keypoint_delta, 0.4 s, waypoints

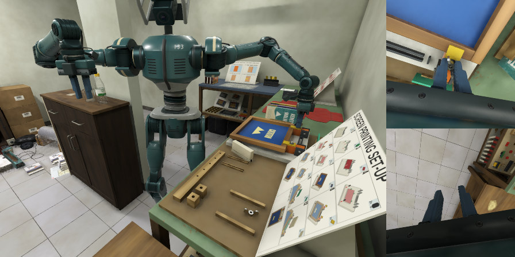R -399 157 640, 0 100 -1, 100 0 -9, 29. L 528 361 823, 0 100 0, 43 0 90, 12. Base. Camera 450, 0 42 91, 100 1 0

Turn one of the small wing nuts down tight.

R500500500 L500500500506500474494500527 B500500500
